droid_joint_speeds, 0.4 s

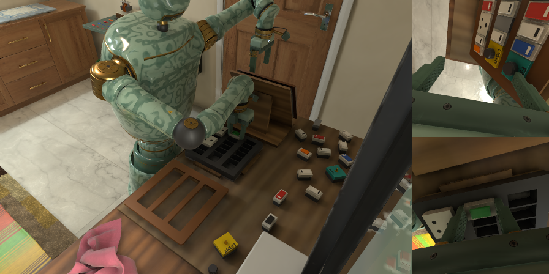R joints 89 2 -87 100 -144 117 147, 403 65 57, 0 -1 -100, 100 0 0, 45. L joints 156 69 -119 134 154 -114 99, 364 286 249, 0 0 -100, 0 -100 0, 110. Torso joints 213. Base. Camera 814 -682 740, -46 62 -64, 80 60 -1

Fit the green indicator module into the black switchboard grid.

[0.00, 0.00, -0.01, 0.01, -0.01, 0.00, 0.02, 0.48, -0.01, 0.00, 0.00, 0.00, -0.01, 0.00, 0.00, 0.00, 0.001, 0.000, 0.000, 0.000]
